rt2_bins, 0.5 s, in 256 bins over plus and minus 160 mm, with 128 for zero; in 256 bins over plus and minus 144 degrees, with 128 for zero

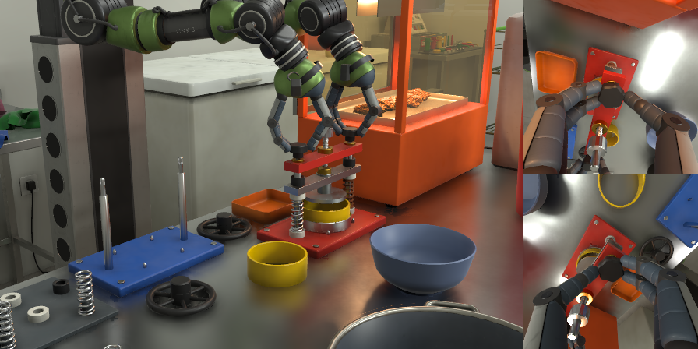R 570 -27 201, 0 0 -100, -77 -63 0, 28, tips 0 -24 145, 12 21 146, -12 21 146. L 569 143 199, -1 -1 -100, 99 16 -1, 28, tips 0 25 144, 12 -20 146, -12 -20 145. Base. Camera 1282 -932 488, -63 72 -29, 75 66 0

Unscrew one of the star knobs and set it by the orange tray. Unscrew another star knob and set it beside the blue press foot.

0 128 128 129 128 128 184 229 128 130 128 128 126 128 128 127 128 127 128 129 128 128 184 230 128 128 128 128 128 128 128 128 127 128 128 128
